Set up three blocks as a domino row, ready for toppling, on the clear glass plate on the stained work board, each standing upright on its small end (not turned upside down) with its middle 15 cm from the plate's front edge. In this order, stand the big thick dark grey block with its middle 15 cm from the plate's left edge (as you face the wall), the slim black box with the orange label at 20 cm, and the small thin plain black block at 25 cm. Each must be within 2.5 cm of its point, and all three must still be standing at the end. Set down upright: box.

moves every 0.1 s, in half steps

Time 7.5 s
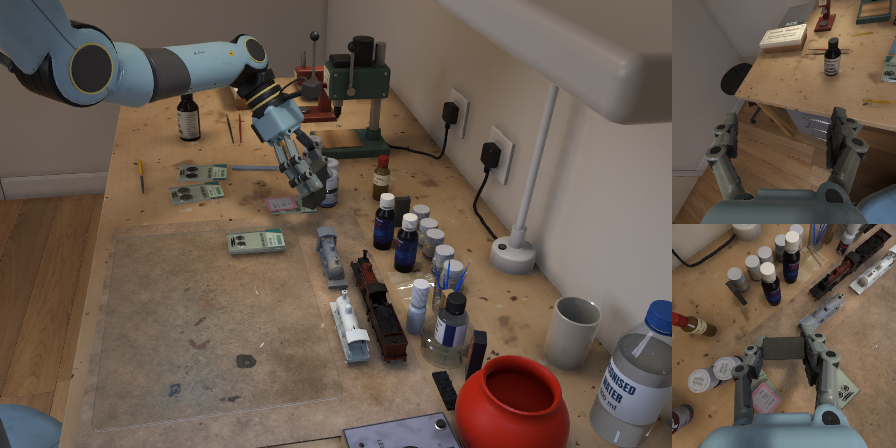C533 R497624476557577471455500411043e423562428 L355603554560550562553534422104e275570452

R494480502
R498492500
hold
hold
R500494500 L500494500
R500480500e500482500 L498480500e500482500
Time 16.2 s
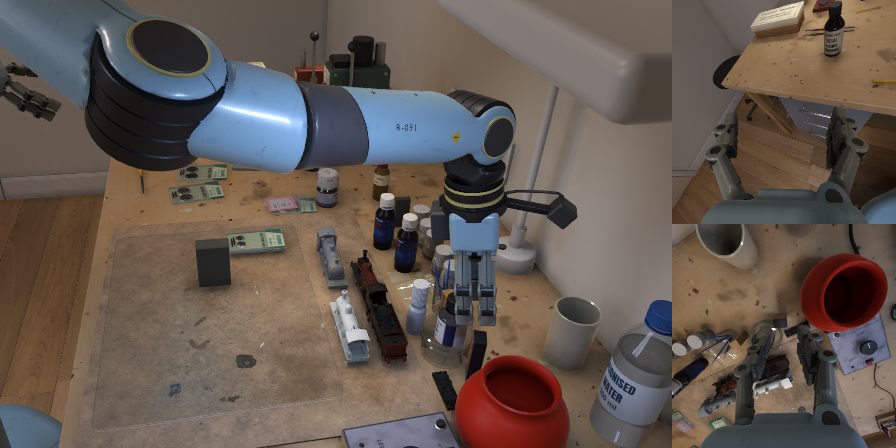C533 R547621393517598497480500402036e468545361 L355622554560550562553534422104e275588452

hold
hold
hold
hold
hold
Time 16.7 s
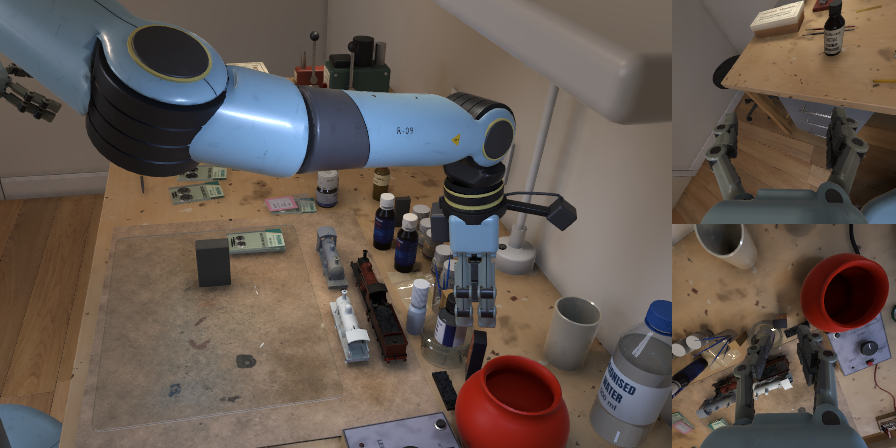C533 R547621393517598497480500402035e468545360 L355622554560550562552534422104e275590452

R506518504500506500500
R512538505500510500500
R512550507500510500500
R510550506
R508544502498504498500
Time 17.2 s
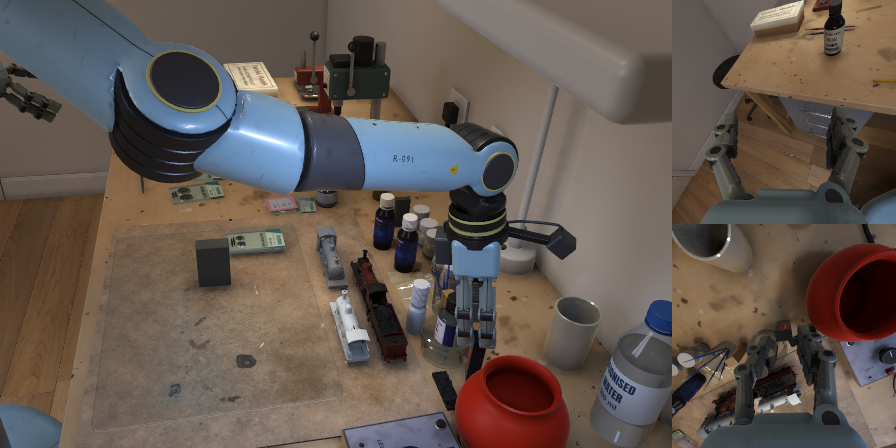C533 R550631394517599496474500403035e468552370 L355623554560550562552534422104e275590452

R506536498
R506530498
R504526498500500500500
R502516500
hold
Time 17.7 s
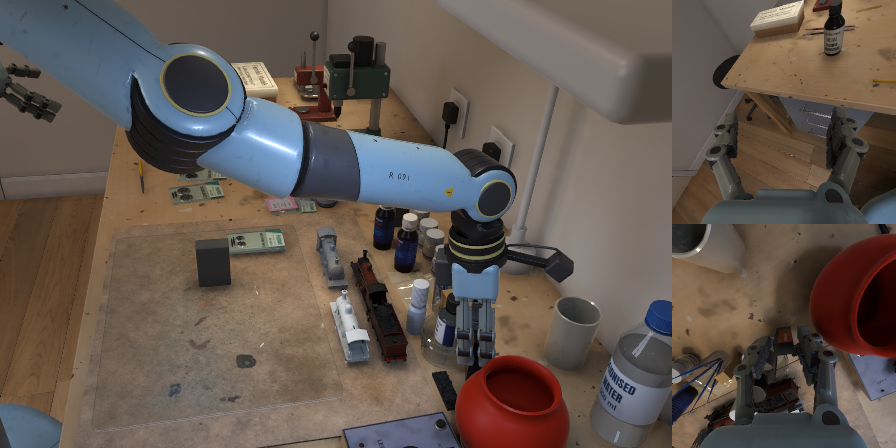C533 R551638394517599495474500404035e468555379 L355623554560550562553534422104e275590452

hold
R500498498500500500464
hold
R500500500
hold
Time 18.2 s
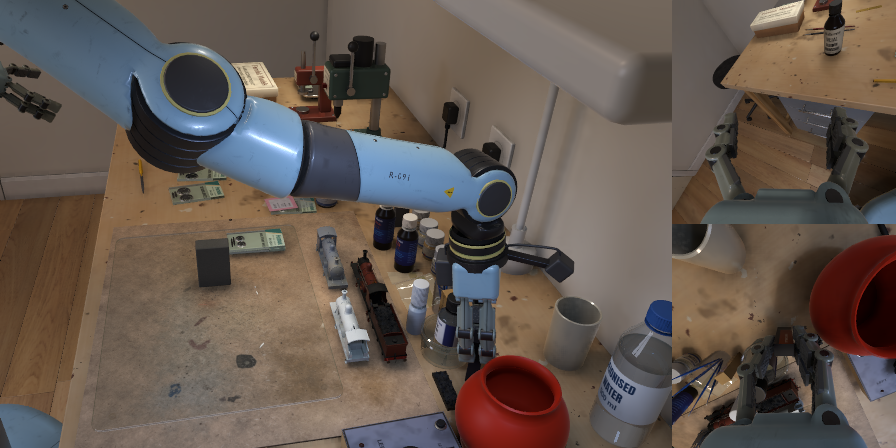C533 R551638394517598495474500404024e468555379 L355623554560550562552534422104e275590452

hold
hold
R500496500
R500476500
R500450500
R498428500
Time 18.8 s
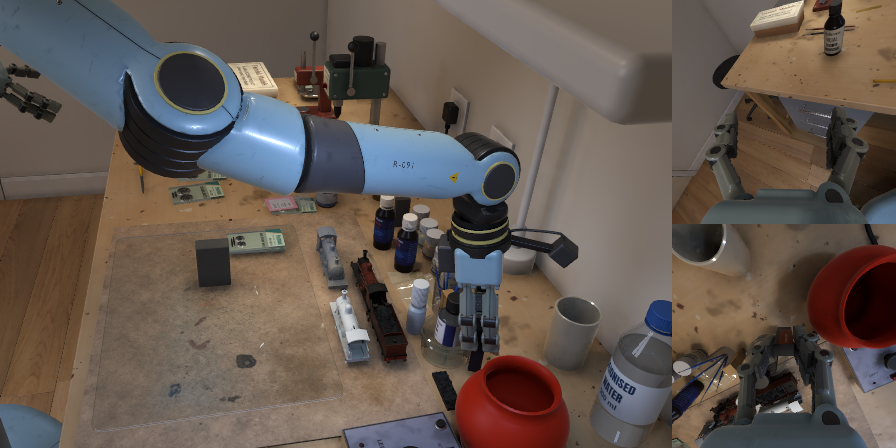C533 R551631394517598495474500404024e468554375 L355623554560550562552534422104e275590452

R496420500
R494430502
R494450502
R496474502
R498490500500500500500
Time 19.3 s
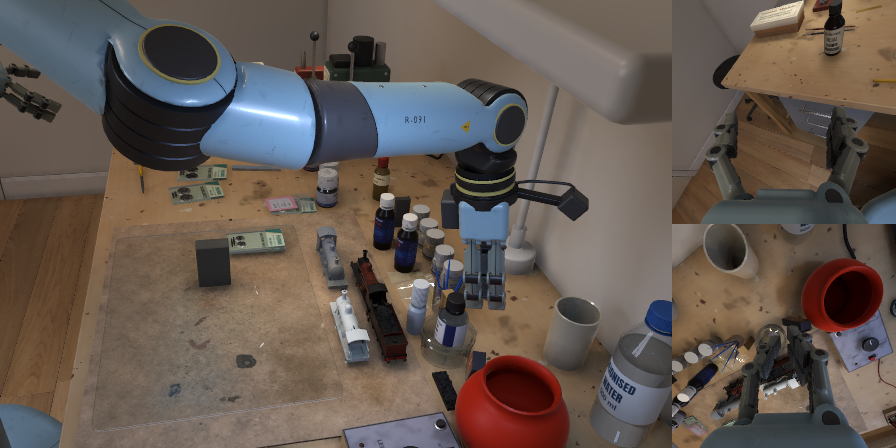C533 R550618394517598495474500403009e469546364 L355623554560550562553534422104e275590452

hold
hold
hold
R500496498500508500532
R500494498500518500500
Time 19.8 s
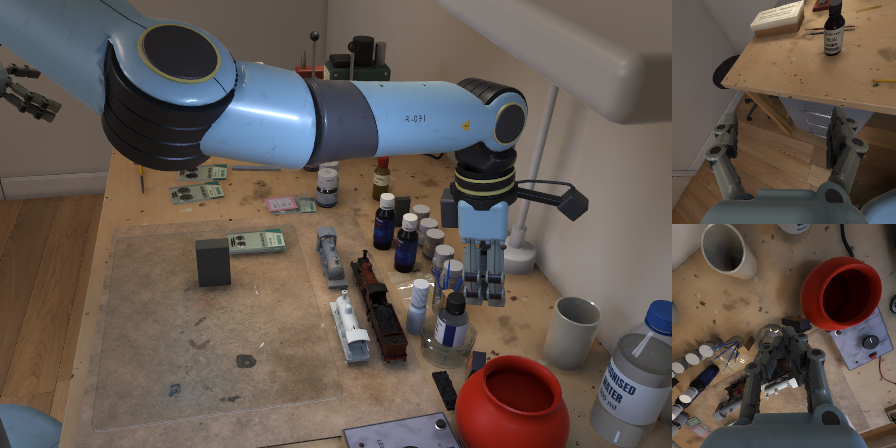C533 R550617394517598494470500405000e469546364 L355623554560550562552534422104e275590452

R500492498500528500500
R500492496500536500500
R500492496500538500500
R500490496500538500500
R498490494500538500500
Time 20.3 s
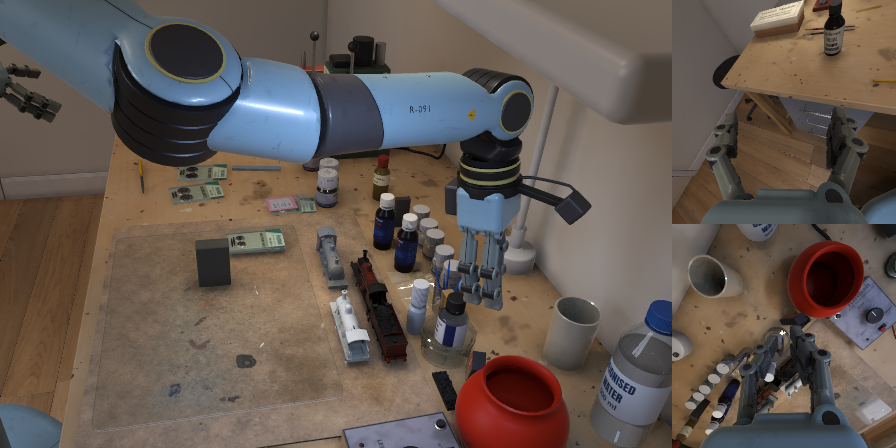C533 R550615393514598490441500419024e470546367 L355623554560550562552534422104e275590452

R498490496500538500500
R500490496500538500500
R500490496500538500500
R500490496500538500500
R500490496500538500500
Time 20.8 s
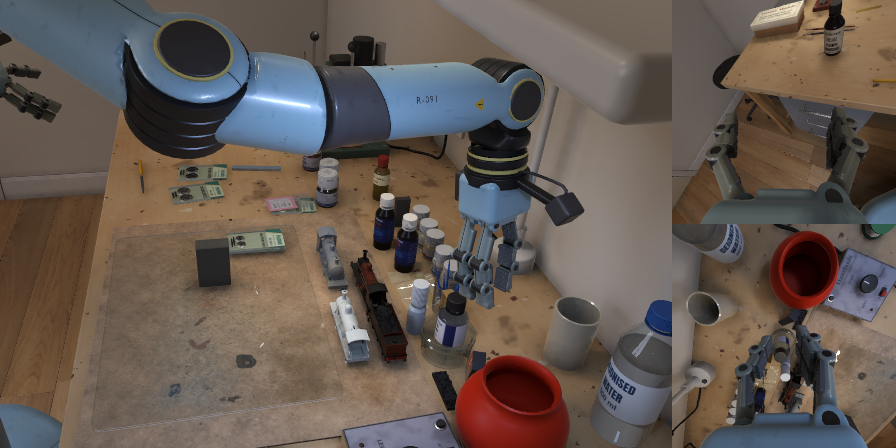C533 R550613392510599486419500442032e471546370 L355623554560550562553534422104e275590452

R500490496500538500500
R498490496500538500500
R498490498500538500500
R498490496500538500500
R500490496500536500500
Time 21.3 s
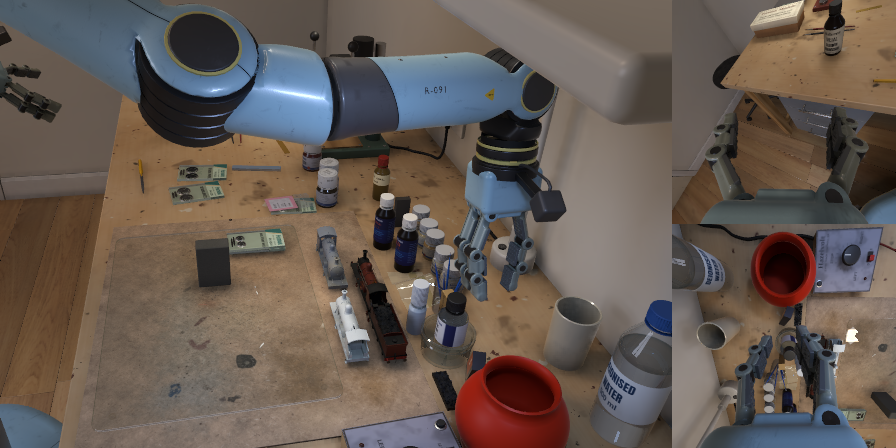C533 R550610391504599483403500477032e473546374 L355623554560550562553534422104e275590452

R500490496500536500500
R500490498500536500500
R498492496498534500500
R498494498498528500500
R500494498500518500500
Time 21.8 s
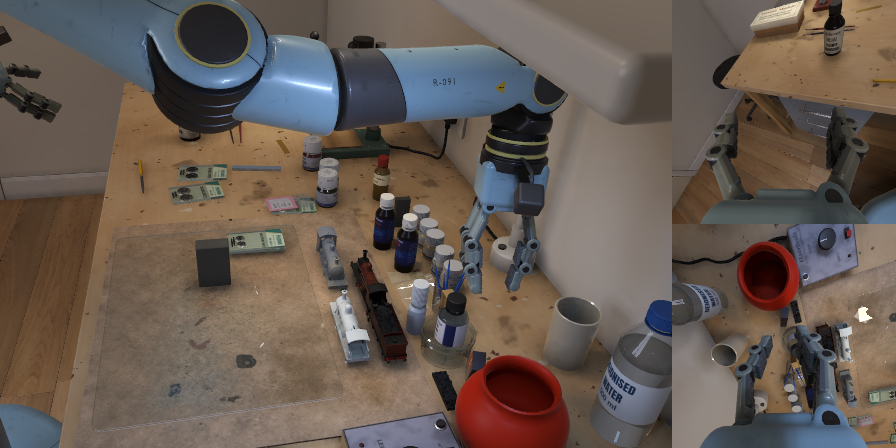C533 R550608390499598482400500505032e474544378 L355623554560550562552534422104e275590452

R498496498500508500500
hold
hold
R500500500500500500500
hold
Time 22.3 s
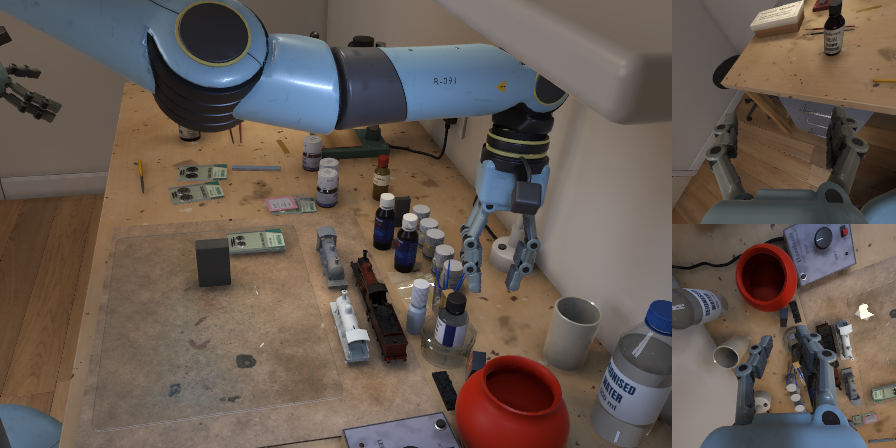C533 R550608390498598482400500509032e475544378 L355623554560550562552534422104e275590452

L500500500
R500508500e500510500 L500510500e500510500
R500526500e500526498 L500526500e500526500
R500544500e500542500 L500542500e500540500
R500550500e500546500 L500550500e500544500
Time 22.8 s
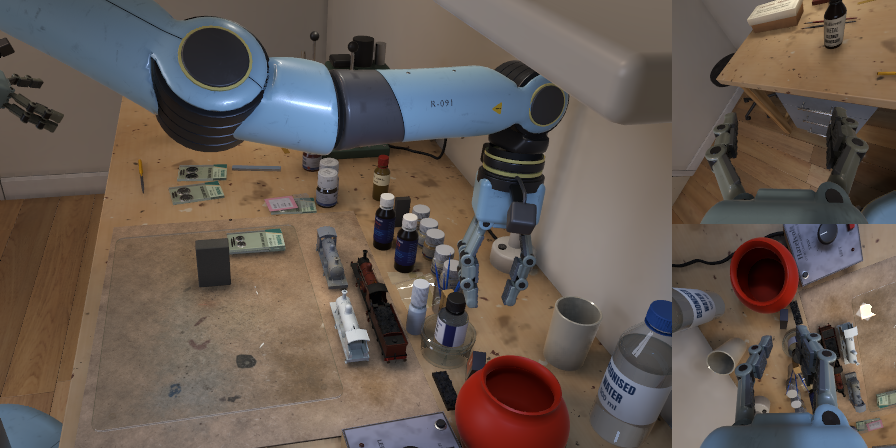C533 R550615390498598482400500509032e475549378 L355629554560550562552534422104e275595452

R500550500e500546502 L498552500e500544500
R500544500e500544498 L498544500e500542500
R500530502e502540492 L500530500e498542500
Le498526502
hold
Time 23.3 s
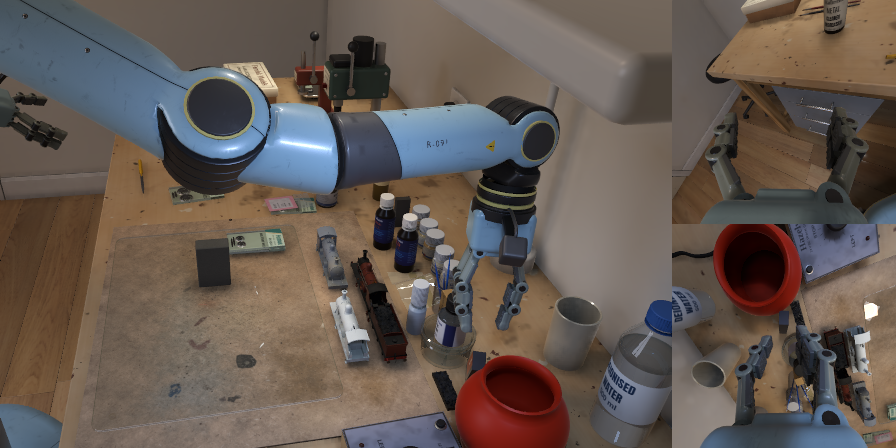C533 R550623391498598482400500509032e475559378 L355638554560550562552534422104e275606452

hold
hold
hold
R500522496500500500497
R498542492
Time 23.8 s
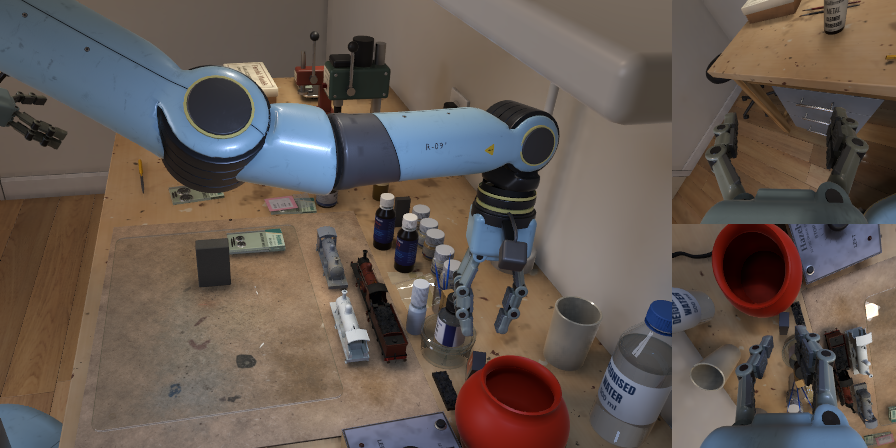C533 R550626390498598483400500509029e475559378 L355638554560550562553534422104e275605453

R498550490
R500544492
R500536494
R498532494
R500530494
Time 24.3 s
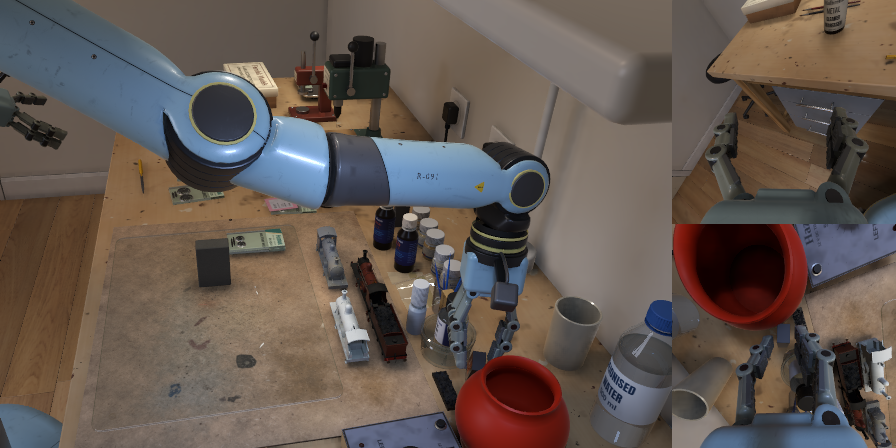C533 R549637388498598483400499509029e474562383 L355638554560550562552534422104e275605453

R500524494
R500514498
hold
hold
R500498500500502498471
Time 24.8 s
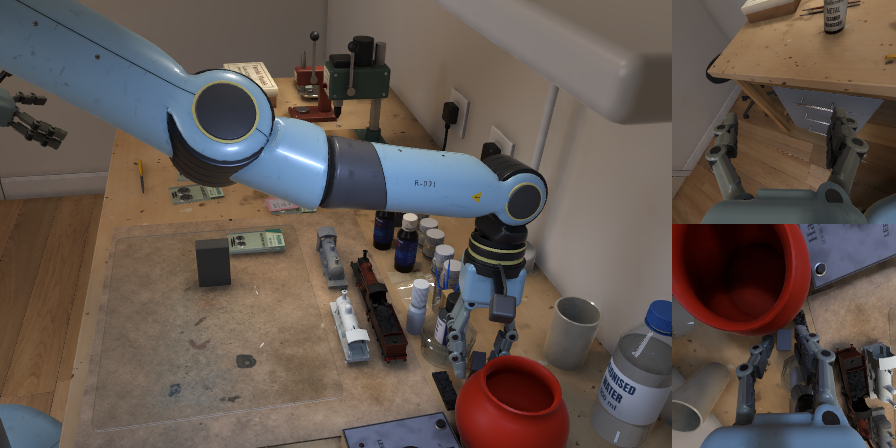C533 R549639387498598483400500509029e475562385 L355638554560550562552534422104e275605453

hold
R500500500500500500500
hold
hold
hold
R498498500
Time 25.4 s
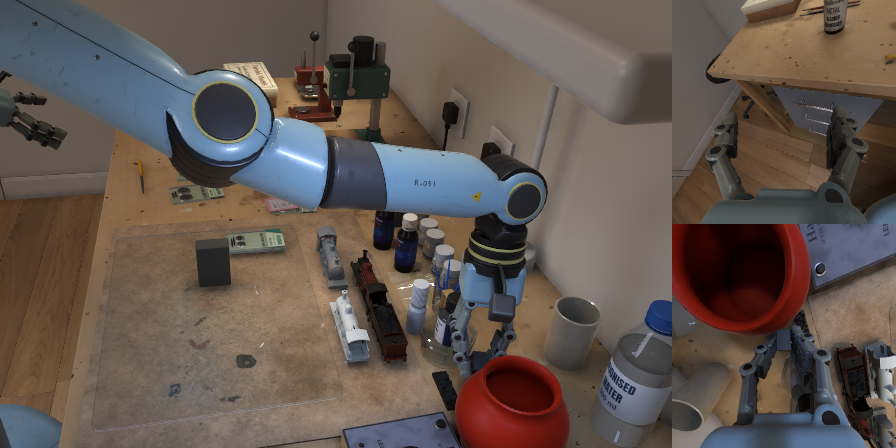C533 R550639387499598483400500509015e474562385 L355638554560550562552534422104e275605453

R498486500
R500468498
R500454496
R500450494
R498458496
